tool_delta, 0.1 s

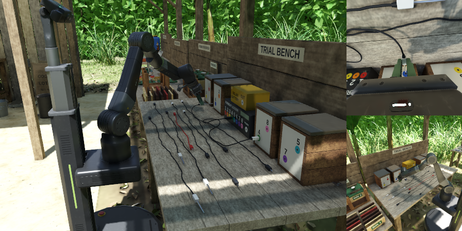R 162 450 1668, 42 91 7, -17 0 98, 12. Base. Camera 512, -1 30 95, 100 3 0

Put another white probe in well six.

R490500508500500500489 B500500500
